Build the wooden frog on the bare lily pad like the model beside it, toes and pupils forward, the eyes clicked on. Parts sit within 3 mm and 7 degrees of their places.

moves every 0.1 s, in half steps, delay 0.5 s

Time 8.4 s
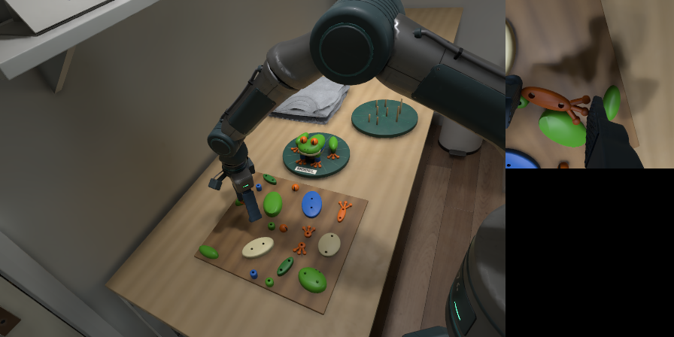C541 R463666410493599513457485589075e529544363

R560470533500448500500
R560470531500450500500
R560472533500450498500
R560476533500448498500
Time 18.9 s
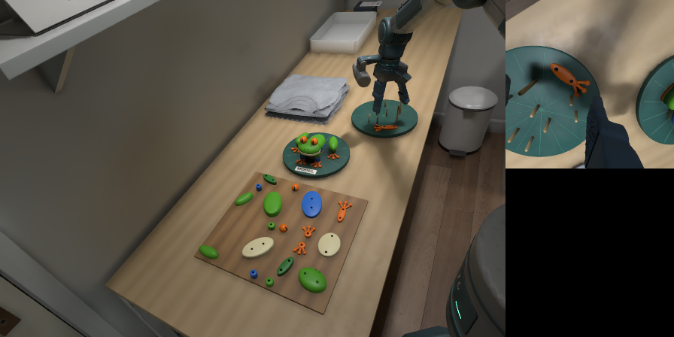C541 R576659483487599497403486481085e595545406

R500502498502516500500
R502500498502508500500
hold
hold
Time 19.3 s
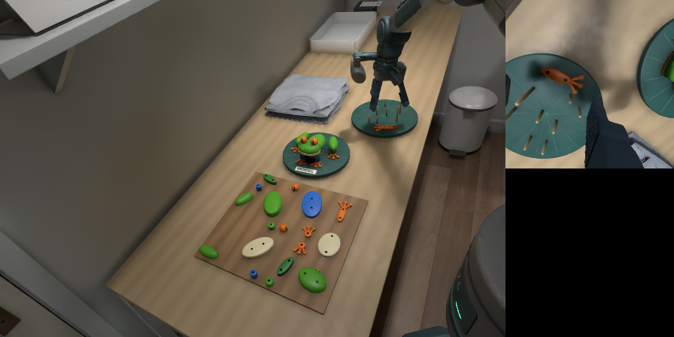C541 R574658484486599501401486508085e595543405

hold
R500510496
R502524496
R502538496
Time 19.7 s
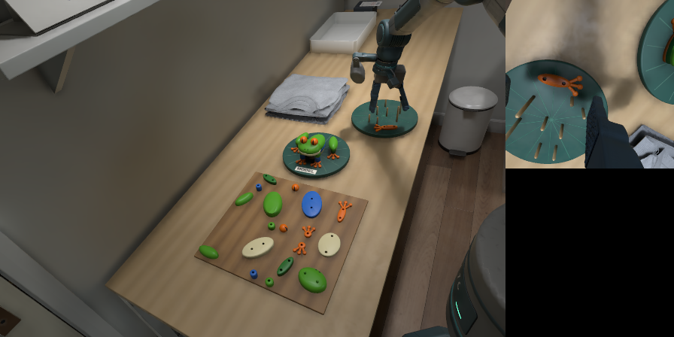C541 R574659485486599503403486521085e594543404

R502546498
R502550496500500500500
R502548496
R500538498
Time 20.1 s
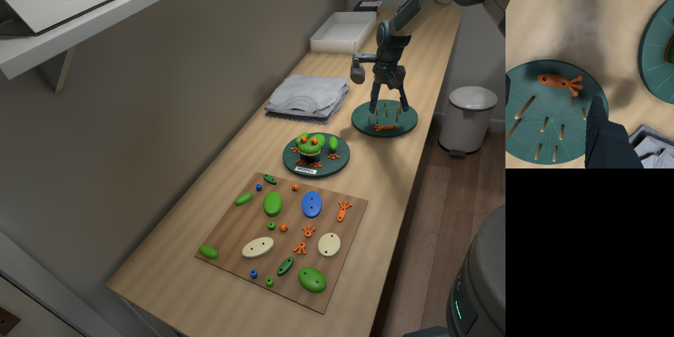C541 R574661485486599503403486522085e594543405

R500530498
R500522498
R502516496
R502506498
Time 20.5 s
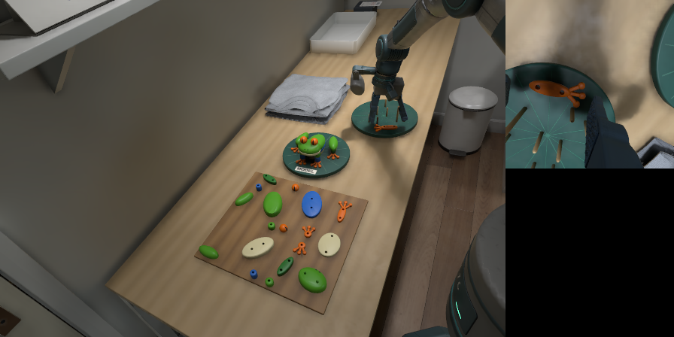C541 R574671484486599503403486521085e594549407

R502500498
hold
hold
R502498496500500500488
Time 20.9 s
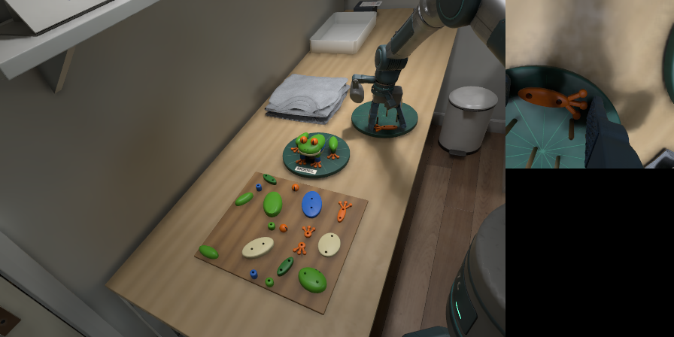C541 R574678485486599503403486521085e594554410

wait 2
R500500498
hold
R498500498500500500496
hold
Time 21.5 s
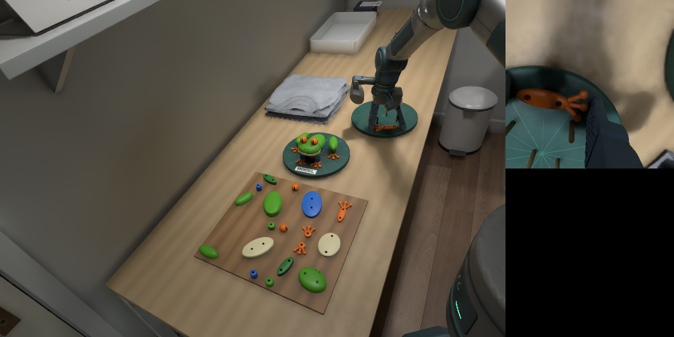C541 R574679485486599503403486521084e594554410

hold
hold
R502478498
R502460498500498502500
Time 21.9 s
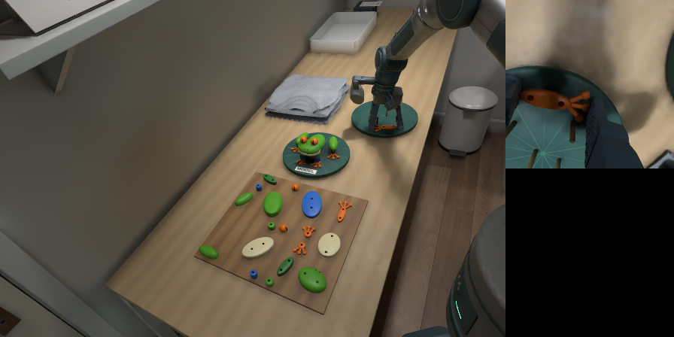C541 R575679484487599503403486521076e594554410

R502458498500486502500
R500472496500472500500
R500480498500464500500
R500482496500462500500
R502482496500462500500
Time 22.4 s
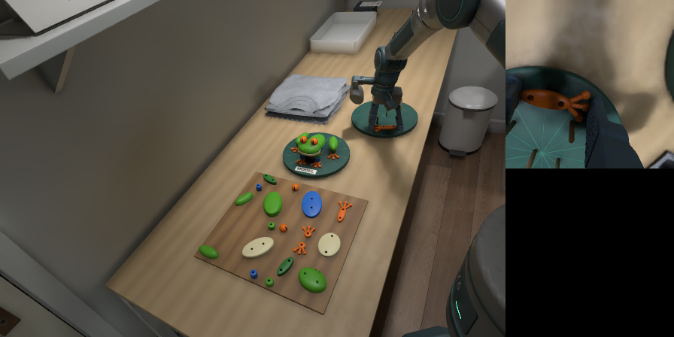C541 R574678484487599503403487521076e593554410

R502482496500462500500
R502478502500458500500
R498478506500454500500
R496478508502452500500
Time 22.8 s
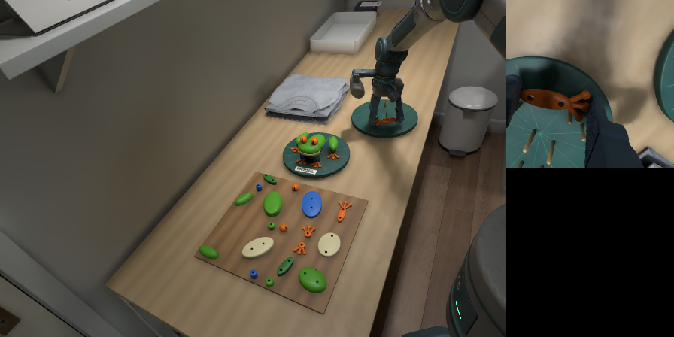C541 R574671484486599501401486505076e594551408

R494480508504448502500
R494478506502450500500
R500482500500456500500
R504482494500462500500
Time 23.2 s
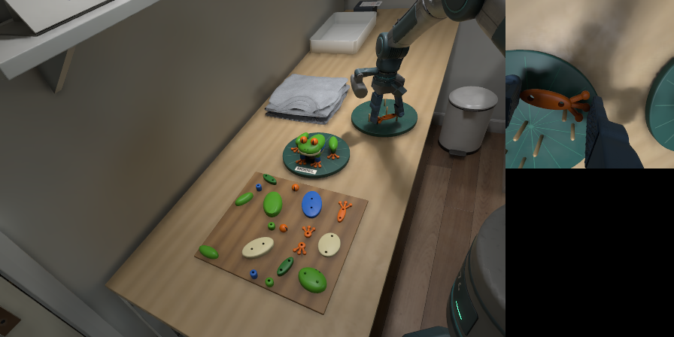C541 R575669483486599497403486481076e594551408

R506480494500462500500
R504480496500462500500
R504482498500462500500
R506484496500462500500
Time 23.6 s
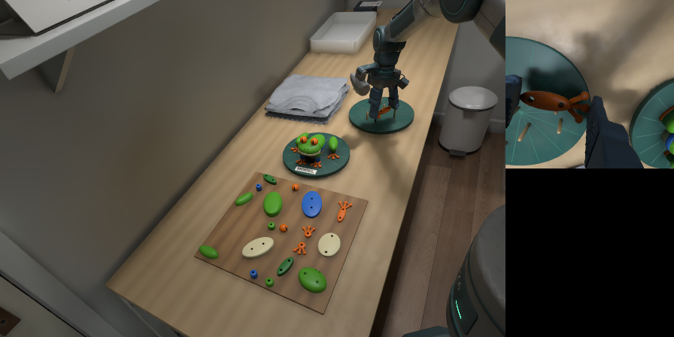C541 R574665484488599493414486451075e593552409

R508484496500462500500
R510484496500462500500
R510484498500462500500
R512486497500460500500
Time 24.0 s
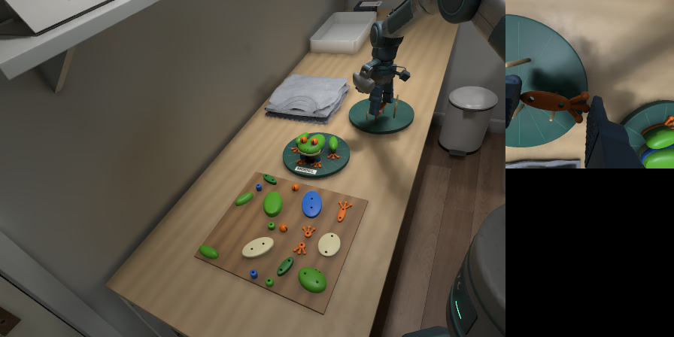C541 R575662484490599490431486429075e593551409

R514488497500460500500
R516490497500462500500
R516492497500462500500
R516496497500462500500
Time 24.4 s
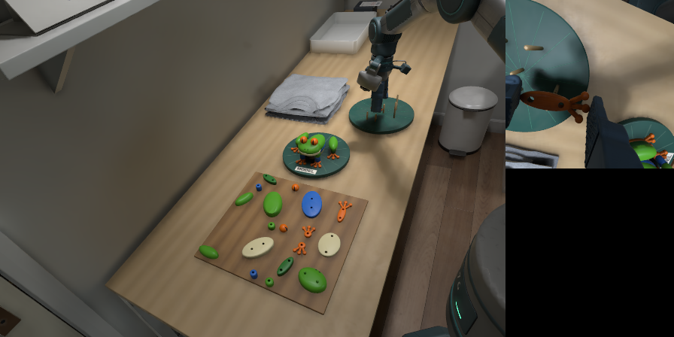C541 R576659484494599488454486412075e593551408

R516498497500462500500
R516500497500462500500
R516502497500462500500
R514506497500462500500
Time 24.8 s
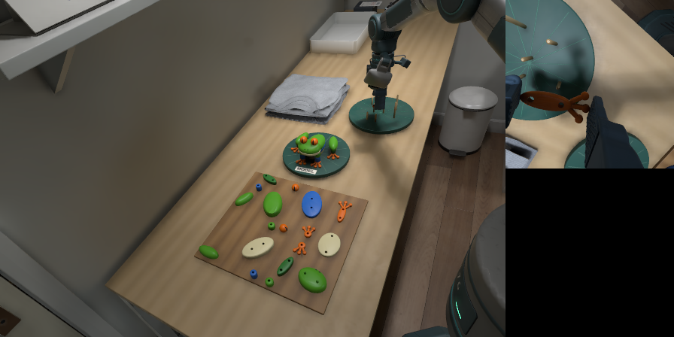C541 R578657484497599486477486404075e593551408

R512508497500460500500
R510510498500460500500
R508510496500462500500
R508512496500462500500
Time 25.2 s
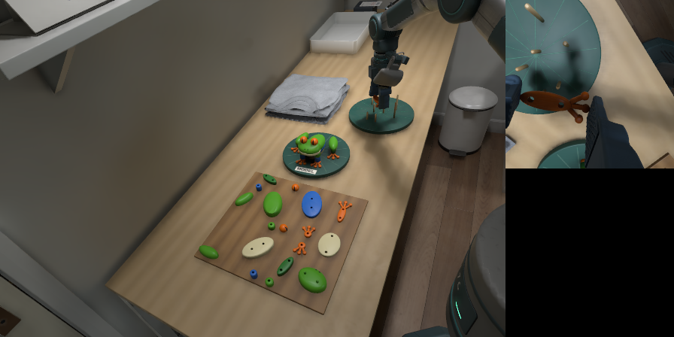C541 R582657484501599486508486401075e593551408

R506512498500462500500
R504512498500464500500
R504514498502468500500
R504522498502480500500
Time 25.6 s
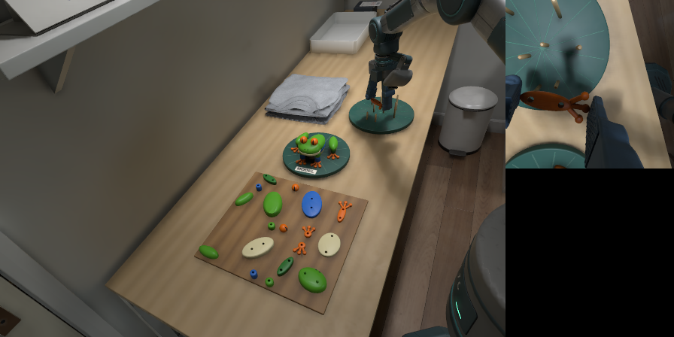C541 R584659484505599487536486408075e593552409

R502530498
R500524496
R500510496
hold
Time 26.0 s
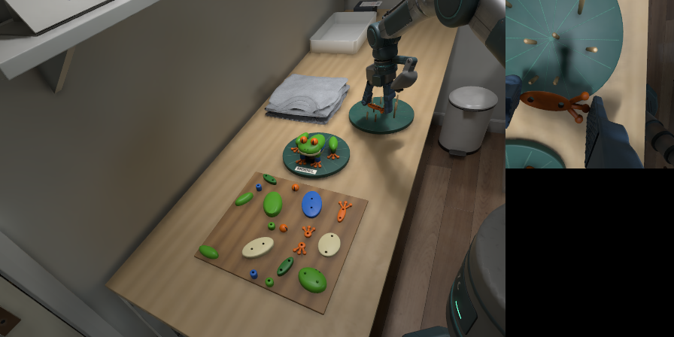C541 R585662484508599488557485419075e592553409

hold
R502496498
hold
R502494498500498500500
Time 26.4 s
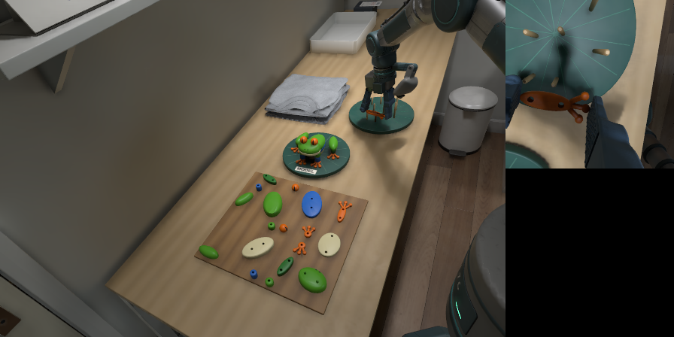C541 R585668484510599489567485427075e592556410

R502480504500496500500
R503466512500494500500
R505472522500492502500
R505490526502490502500
R505514518
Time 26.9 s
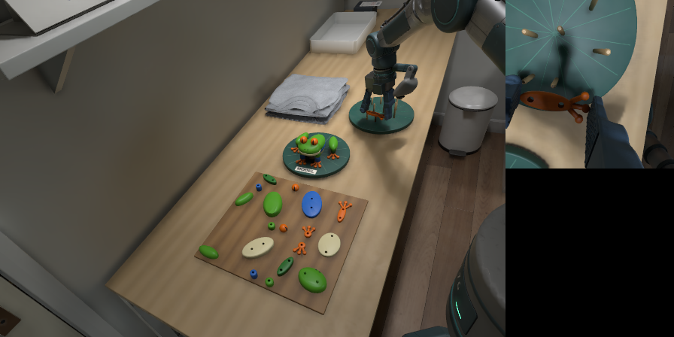C541 R585669484510599489566486427075e592556410

R502524506
R502520498
R500506496
hold
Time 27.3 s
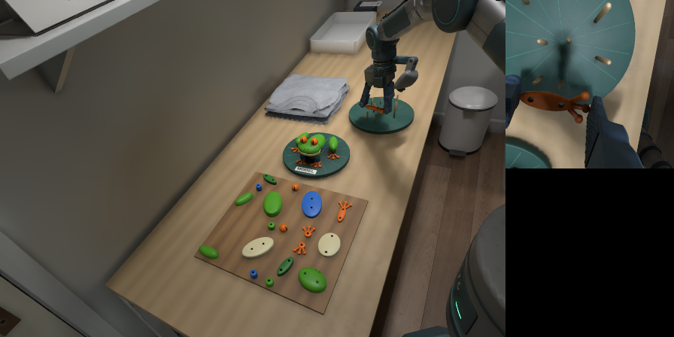C541 R586664487510599490570486430075e592556410

hold
R502498498
R502498498
hold
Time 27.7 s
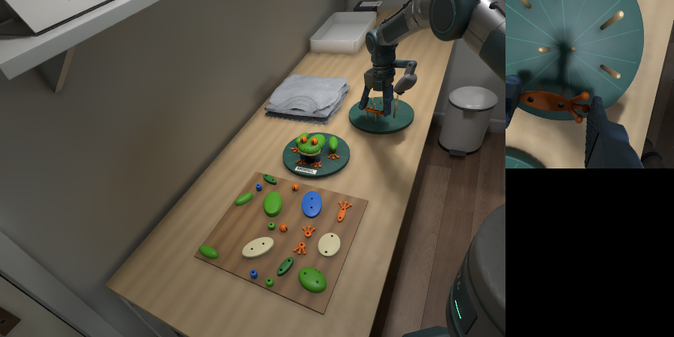C541 R586668489510599491571487431075e592561412

R502500498
R502504498
R502508498
R500508498
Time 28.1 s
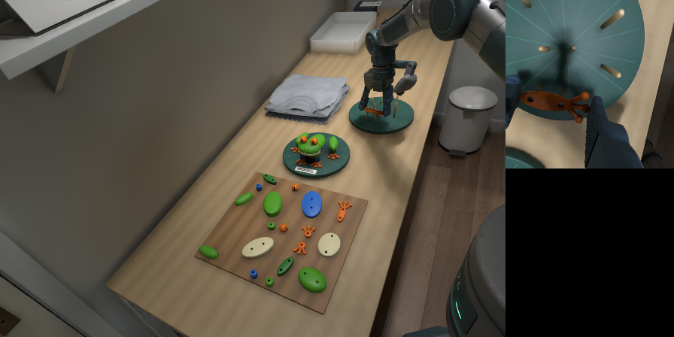C541 R586669489510599491571487431075e592561412

R500508498502498500500
R502508496
R502508496
R502508496
R502508498
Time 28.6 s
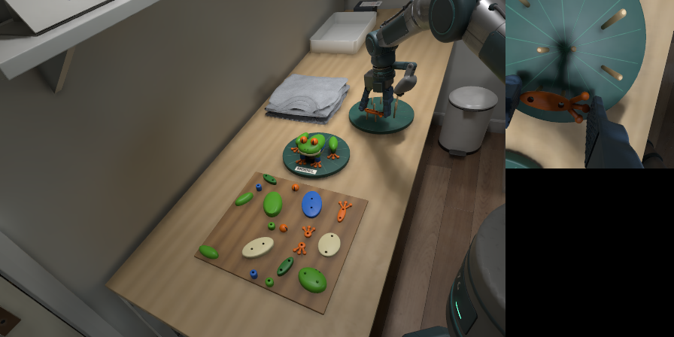C541 R586670489510599491571487431075e592562412

R502508498
R500508498
R500508496
R502506496
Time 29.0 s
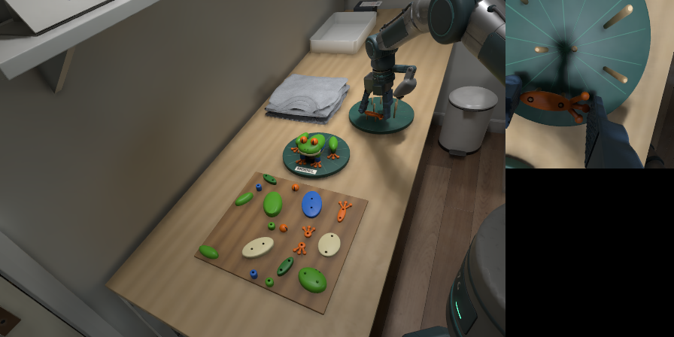C541 R586672489510599492572487432075e592562412

R502502496
hold
hold
R502496498500500500510
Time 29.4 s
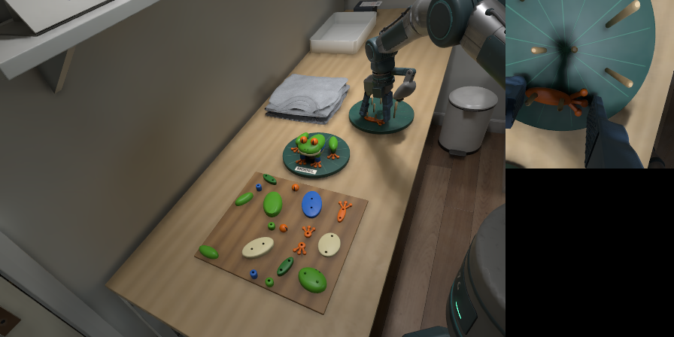C541 R586675490510599492572487432072e592564413

hold
hold
hold
hold
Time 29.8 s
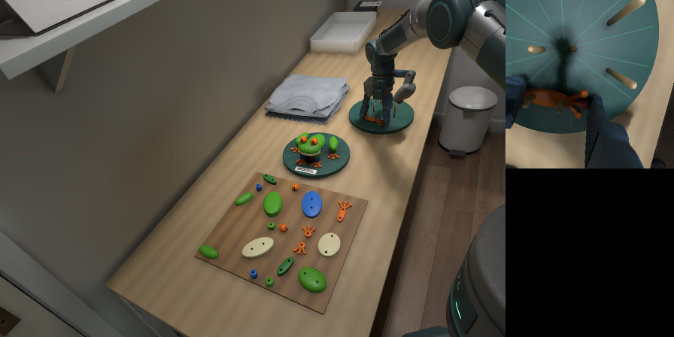C541 R586676489510599492572487432072e592565413

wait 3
R500498496
hold
R500496496
hold
hold
R502496496
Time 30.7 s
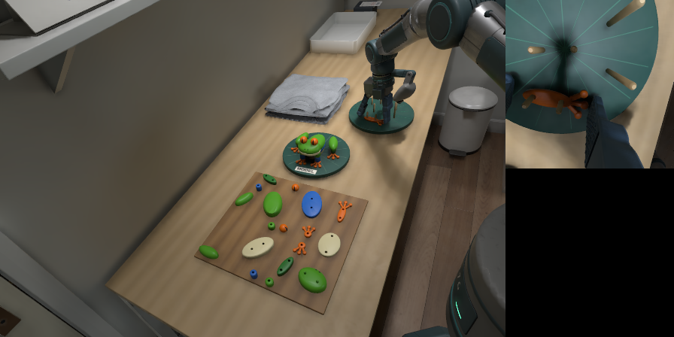C541 R586676490510599491572487432082e592565413

R504492494
R504474496
R502452496
R496424490500494500500
R489408478500486500500
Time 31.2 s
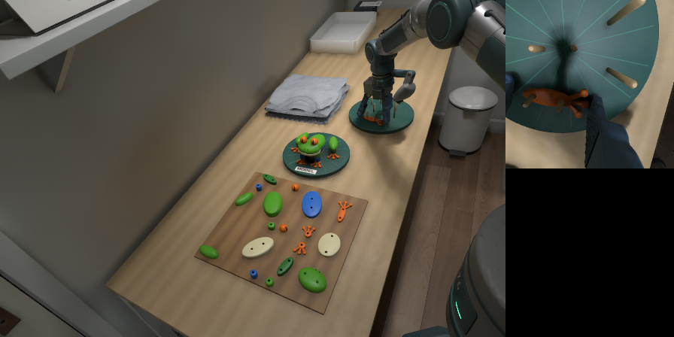C541 R586676489510599491572487432082e592565413

R474412451500478500500
R460432424500474500500
R450452408500472500500
R447464404500472500500
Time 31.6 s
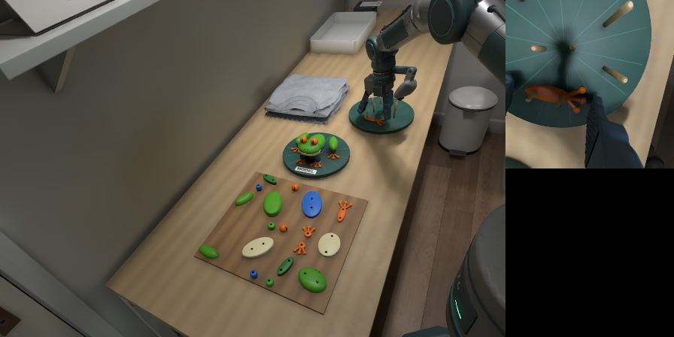C541 R586671489510599492572487432082e592561412

R445476400498472502500
R443484399498472502500
R443490399498472500500
R443494399498470500500
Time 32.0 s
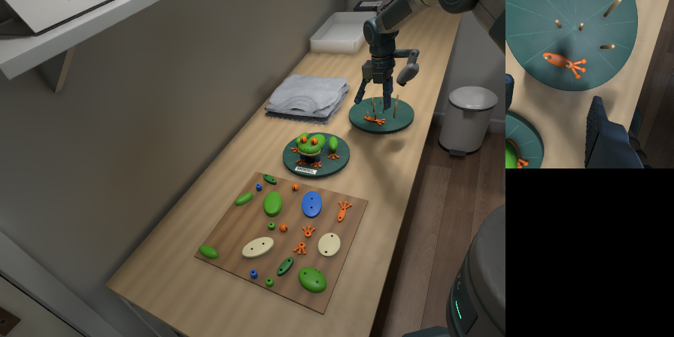C541 R581655480511599494581487443082e590543404

R445498398498470500500
R445498398500472502500
R443498399500472502500
R443498399498472502500
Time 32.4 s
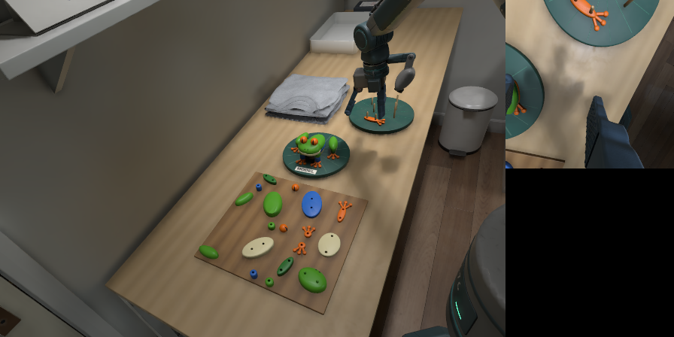C541 R570650460511599496591488460082e584527391

R445502398498472500500
R445506400498472500500
R443508399498472502500
R443510399498472502500
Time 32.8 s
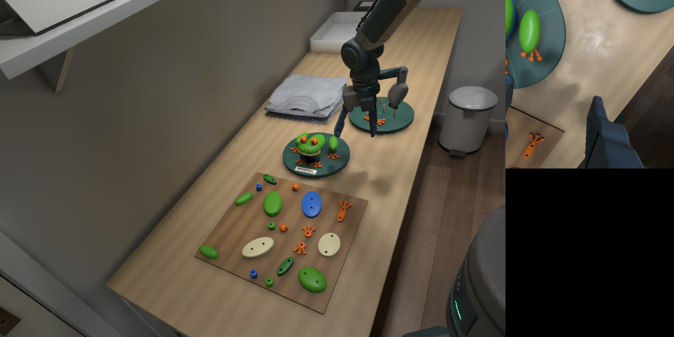C541 R558650439512599499597488481082e577518380

R445512398498472502500
R445514400498472502500
R443514401500472502500
R443516401500472500500
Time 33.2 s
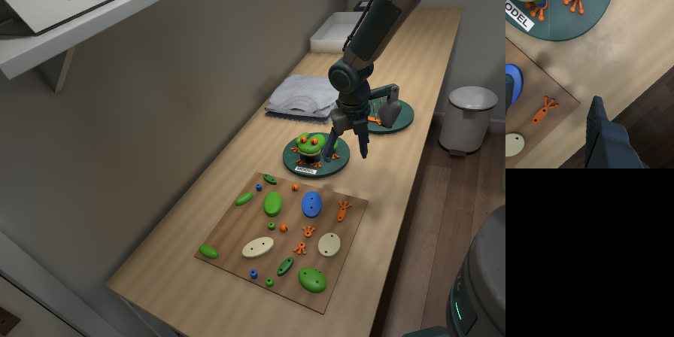C541 R546651418512599501599488501082e570512369

R443516399498470500500
R443516401498470502500
R443516401498472502500
R445516400498472502500
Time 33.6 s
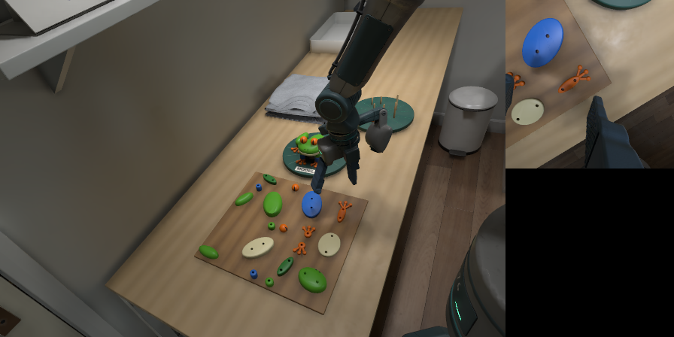C541 R534654397511599503597488522082e563510359

R443516401498472502500
R443516401498472502500
R443516401498472500500
R443516401498472500500
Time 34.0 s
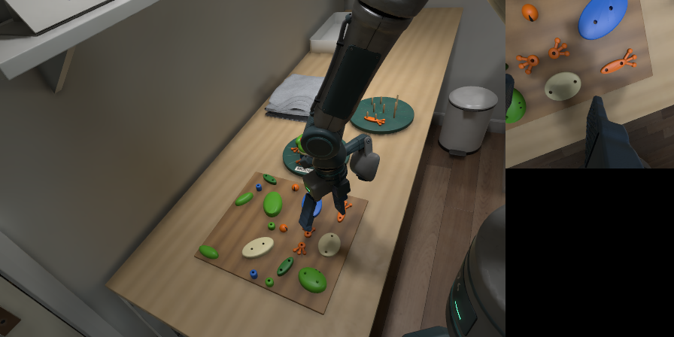C541 R522658377510599506590488542082e553511349

R441516401496472502500
R443516401496472502500
R445516404498472502500
R450518412498474502500
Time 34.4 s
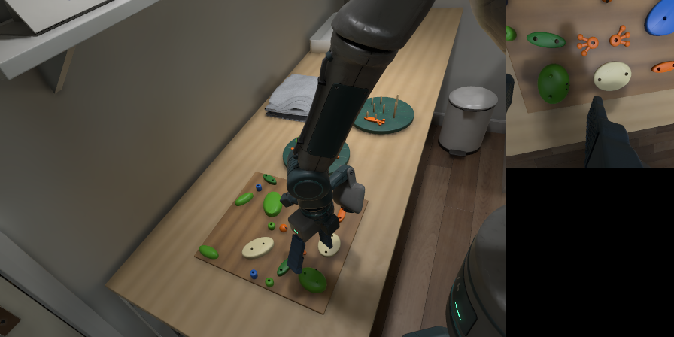C541 R510661356509599508580488559082e545513337

R461518434498480500500
R474514459498488500500
R487508481498494502500
R496502492
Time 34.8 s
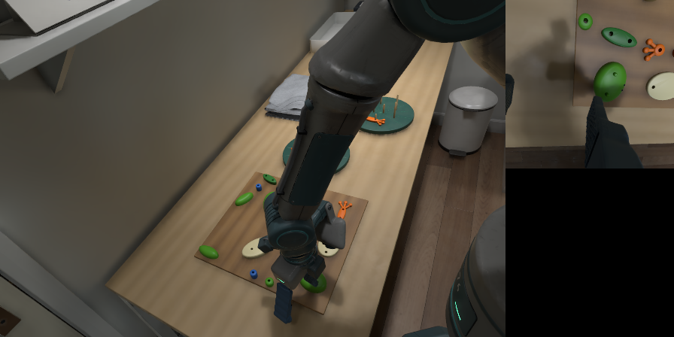C541 R498665335507599509566489575082e537517324

hold
hold
hold
hold
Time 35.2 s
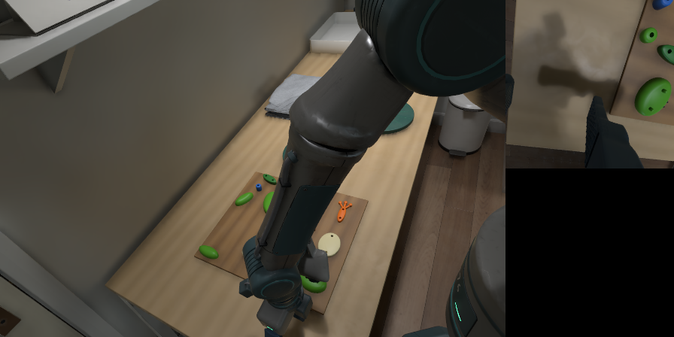C541 R490669321506599510554489584082e531522315

hold
R502498506
hold
hold
hold
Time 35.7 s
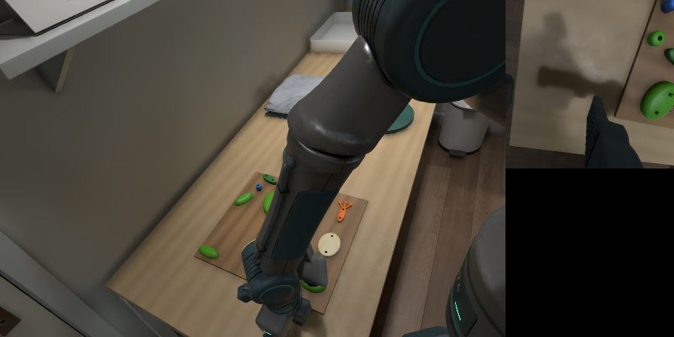C541 R489669320505599509553490584082e531522315

B500498500
B501491500
B502479500
B504466500
B505455499
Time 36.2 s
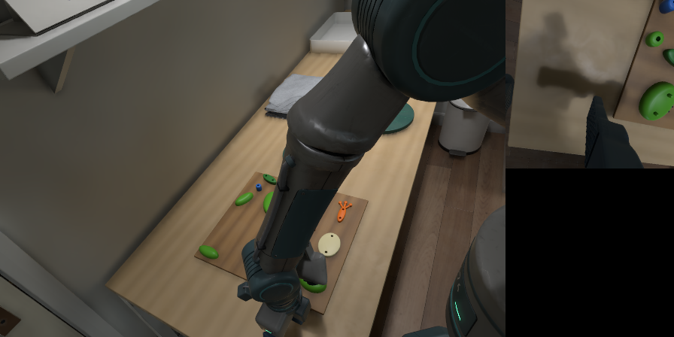C541 R489669320505599509553490584082e531522315

B506446499
B507439499
B508435500
B508433500
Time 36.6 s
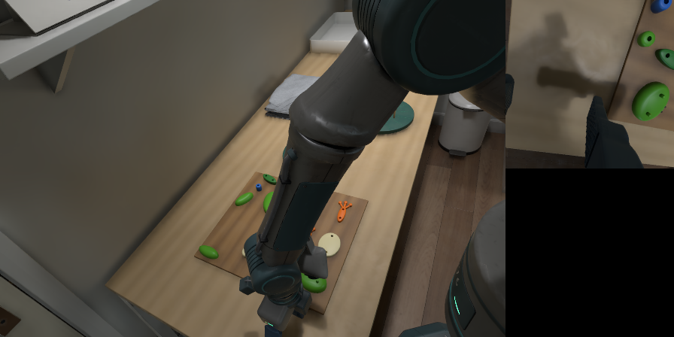C541 R490670325505599509553489584082e532522319

B507434499
B507438499
B506445499
B505454500
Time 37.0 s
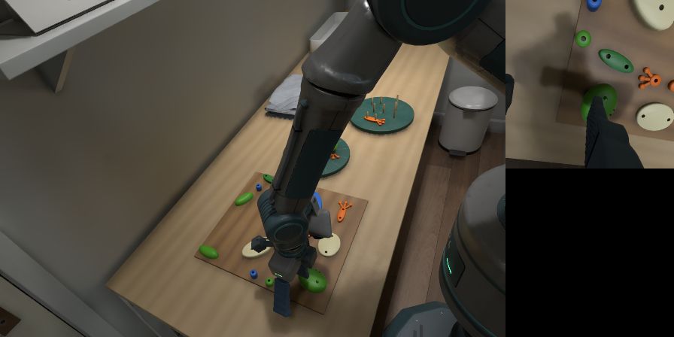C541 R496669349505599509553490584082e538522340

R502498498 B504465500
B503477500
B501490499
hold
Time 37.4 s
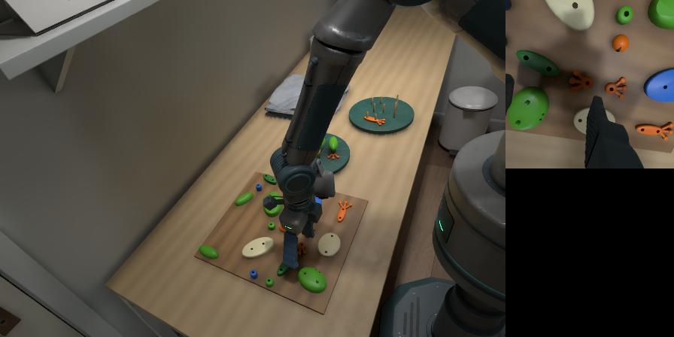C541 R503669375505599509553490584082e545522366

hold
hold
hold
hold
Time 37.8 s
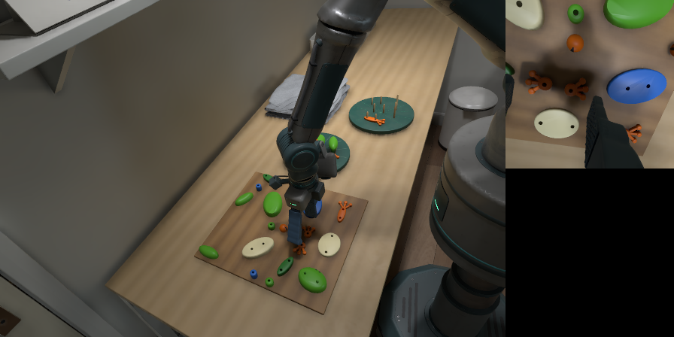C541 R507669388505600509553490584082e549522382

hold
R504510502500500500460
R506524502500502500460
R506532504500502500460
